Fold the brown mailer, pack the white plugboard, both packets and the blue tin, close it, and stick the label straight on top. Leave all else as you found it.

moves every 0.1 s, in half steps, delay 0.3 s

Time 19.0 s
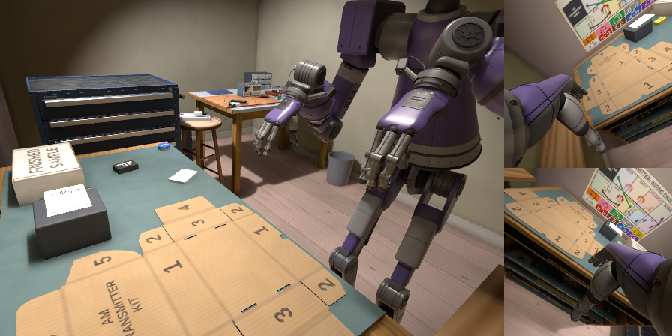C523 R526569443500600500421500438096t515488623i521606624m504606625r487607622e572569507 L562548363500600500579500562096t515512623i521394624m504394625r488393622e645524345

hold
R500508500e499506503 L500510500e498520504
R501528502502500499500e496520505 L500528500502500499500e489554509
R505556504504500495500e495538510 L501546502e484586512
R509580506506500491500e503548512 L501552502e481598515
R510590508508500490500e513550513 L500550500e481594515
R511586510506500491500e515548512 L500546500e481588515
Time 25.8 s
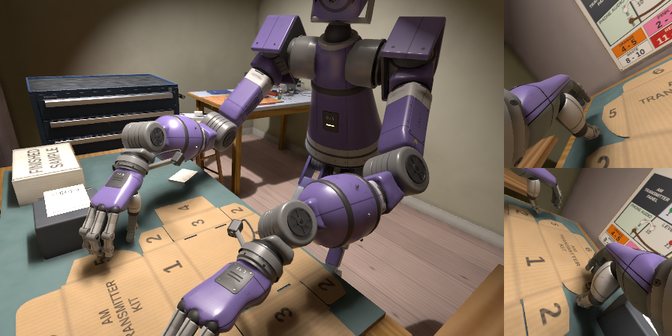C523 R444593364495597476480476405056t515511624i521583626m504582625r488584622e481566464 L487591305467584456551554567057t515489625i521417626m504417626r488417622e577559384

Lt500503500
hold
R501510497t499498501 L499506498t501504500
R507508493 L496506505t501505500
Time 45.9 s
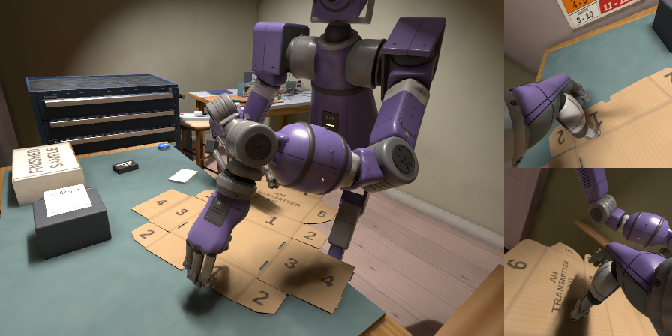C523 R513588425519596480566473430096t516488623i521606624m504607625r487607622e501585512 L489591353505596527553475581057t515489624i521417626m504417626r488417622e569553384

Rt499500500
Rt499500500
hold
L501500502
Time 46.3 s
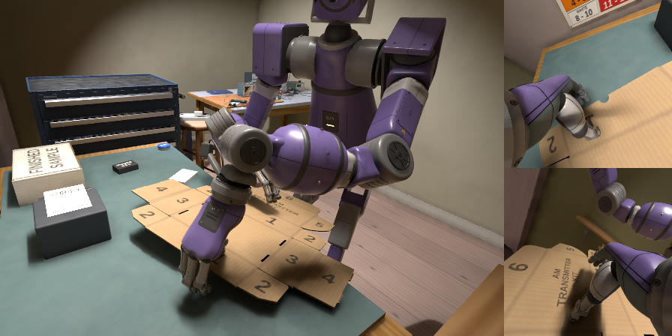C523 R513595425519596480566473430096t516488623i521606624m504607625r487607622e503585513 L488591352505596527553474581057t515489624i521417626m504417626r488417622e568552384

L509502513
L517502527
L524502534
R499496498 L523502533
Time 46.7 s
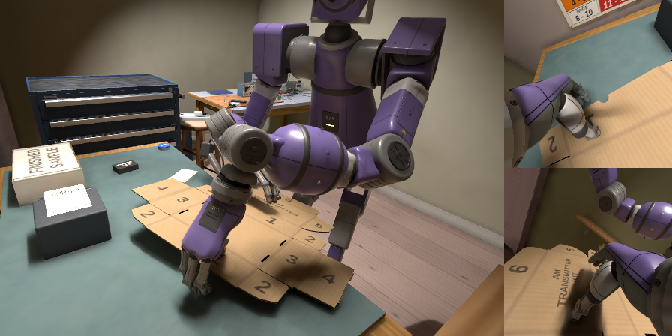C523 R513595425519596480566473430096t516488623i521606624m504607625r487607622e503585514 L488591353505596527552474581057t515489624i521417626m504417626r488417622e569553384

R493476493 L516502525
R485456484502496503500e472498456 L510500515
R461464461509488511500e446488423 L503498508
R437482438514482515500e427474397
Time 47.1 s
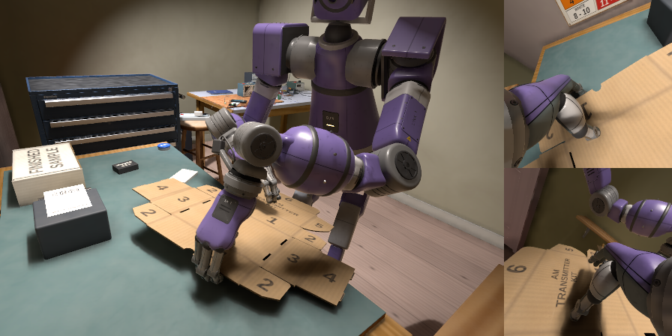C523 R513593424519596480566473430096t515488623i521606624m504607625r487607622e501585512 L493592359505596527552474581057t515489624i521417626m504417626r488417622e574558385

R421494425516480518500e422462389
R421498425517480520500e431454392
R430508431514480517500
R435520439510482515500
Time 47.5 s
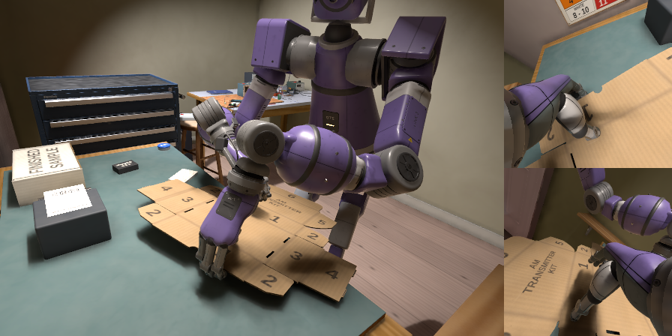C523 R501589414511599491575485436096t515488623i521606624m504607625r487607622e488580493 L493592360505596527552474581057t515489624i521417626m504417626r488417622e575558385

R455532460506490510500
R473536477503496508500
R490540492
R496540498
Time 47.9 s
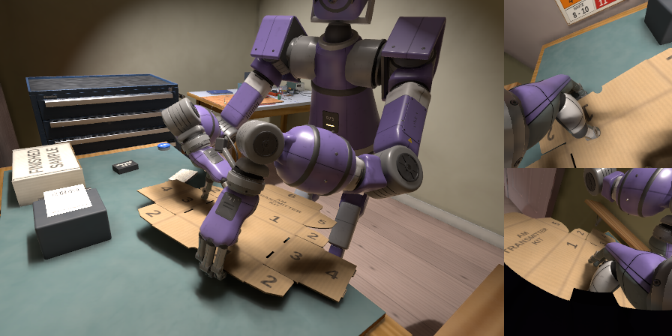C523 R487592402502600500583499445096t515488623i521606624m504607625r487607622e480572478 L493592360505596527552474581057t515489624i521417626m504417626r488417622e575558385

R498532501m498498501 Li500503500
L499498498i500504500
Rm497497502
Rt500501500 Li500505499
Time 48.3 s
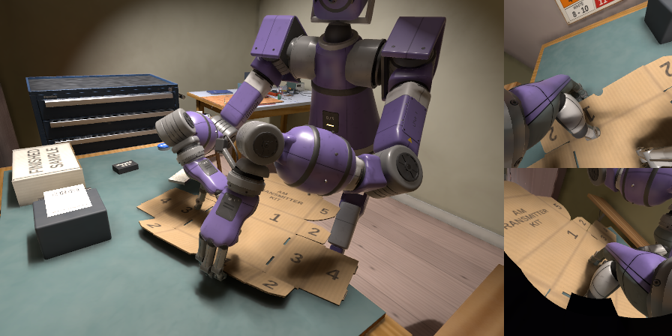C523 R486597400501600498584498446096t515487623i521606624m506608624r487607622e480572478 L493592361505596527552474581059t515489624i521414626m504417626r488416622e575558385

Rm496497503 L501496502t500497500i500501500m500503500r500501500
R499524503 L512484511t500495500i500499500m500506499r500500499
R501526502m495496503 L524470523498498501500t500495500r500500499
Rt500502501 L528464529497498502500t500496500i500501500m500501499r500501500
L528468532497498502500t500496500i500501500r500501501
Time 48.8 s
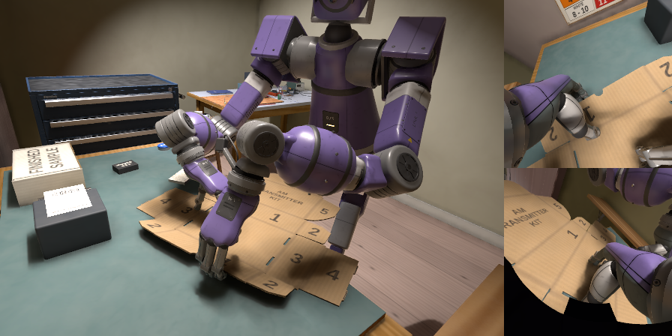C523 R486597400501600497584497446096t515487622i521606624m506608624r487607622e480572478 L494591361505596527552474581057t515488624i521414625m504418626r487415622e575558385

R498528501508502505500t501503501m495496503 L528476537495498503500t500493499i500505500m500505499r500502501
L528484539493498504500t501480496i500513500m500511498r500503500
Rt501504501m494496503 L529496541490500504500t503468490i499521498m500515497r500505500
L528508539492500503500t503470490i499521498m500515497r500506499
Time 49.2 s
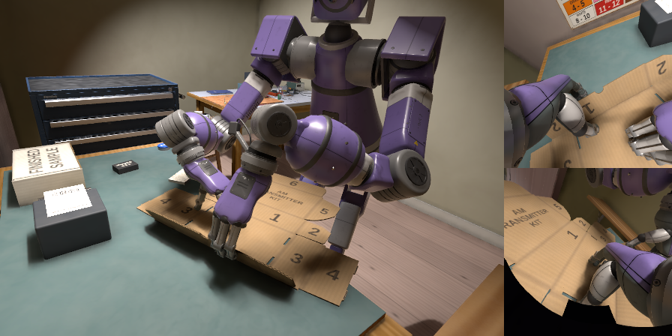C523 R486597400502600497584497446096t515486622i521606624m505607625r487607622e480573478 L499584368502597525552478582053t515482624i521413625m504415626r487414622e580561385

L525516536495500503500t502480493i499519497m500515498r500505499
R498528501t500505501 L520520532495500503500t498527508i500498501m499499502r500506500e530518509
L512516519i501492501
Rt501506501m494496502 L503508505i501489501m499495502
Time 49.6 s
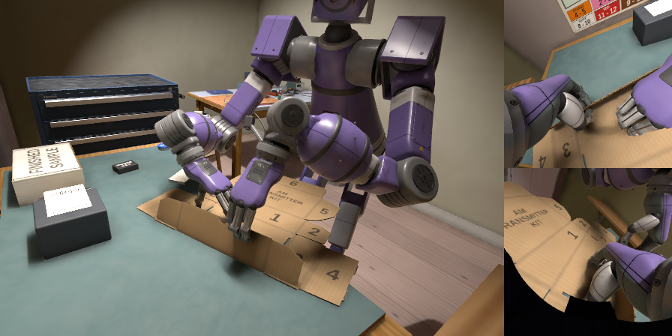C523 R486597400502600497584496447096t515486622i521606624m505607625r487607622e480572478 L505584376499598519553485583004t518449615i520432624m505428623r488420621e587566387

Rt501506502 L491490475499500506500t499511501i501496500m500497501
Rt501506502 L483472447495498515500i500501500m500498501
Rt501507502 L483462428501498521500i500501500
Rm494495502 L489464419509498525500i500501500m500501500
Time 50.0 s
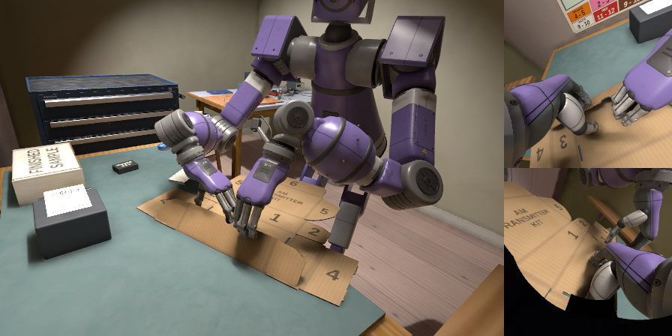C523 R486597401502600497584497447096t515487622i521606624m504608625r487607622e480572478 L506585377496599516553488584042t515480624i521423625m504424626r488424622e589566387

Rt501506501 L513476413514500536500m500502499
Rt501505501m494494502 L538488407512502549500
L553500402513502554500
L555508396516504551500
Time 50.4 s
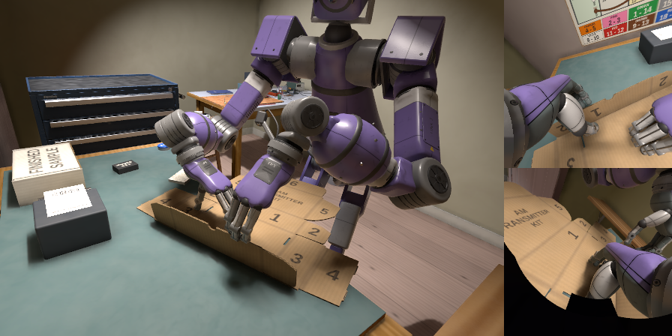C523 R486597401502600497585497447096t515487622i521606624m504608625r487607622e480572478 L503577362478595520554495584042t515481624i521425625m504424626r488424622e594564384

L553520390520506549500
Rm495493503 L548524393516506544500
L532518427511502529500
hold
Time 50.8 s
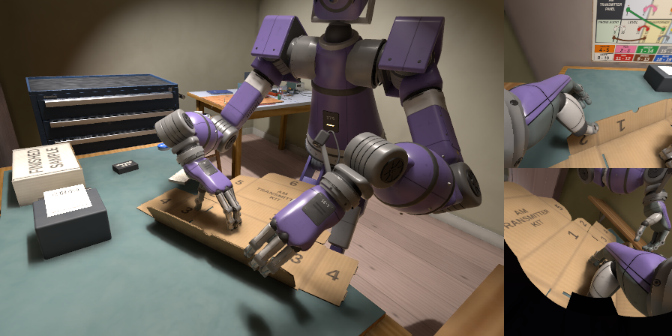C523 R486597401502600497585497447096t515488623i521606624m504607625r487607622e480572478 L513578342447578532557505582041t515481624i521425625m504425625r488424622e611566386

L496502498501500502500
hold
hold
hold
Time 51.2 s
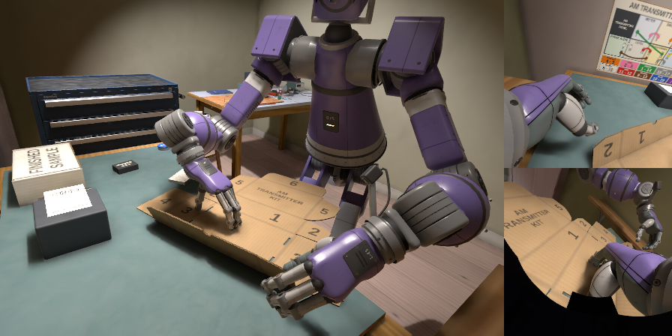C523 R486597401502600497585497447096t515489623i521606624m504607625r487607622e480572478 L517579333437569536557509582041t515481624i521425625m504425625r488424622e613566386

Rm495492502
L498504497
L497506495
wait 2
Rt501504501
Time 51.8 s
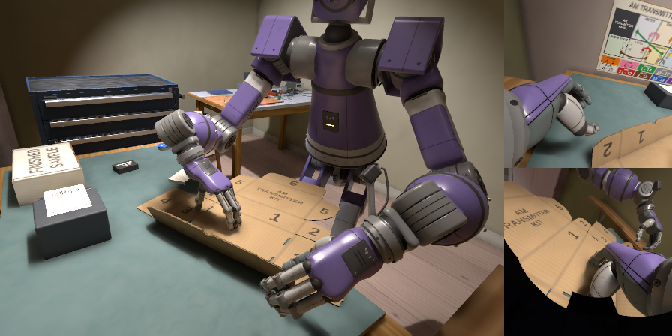C523 R486597401502600497585497447096t515488623i521606624m504607625r487607622e480572478 L517579333438569536557509582041t515481624i521425625m504425625r488424622e612566387

hold
Rm495491503
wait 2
L493536507498500501500
Rt502504501 L491564520
L498562537
L510530548503500498500
L517508563507500496500
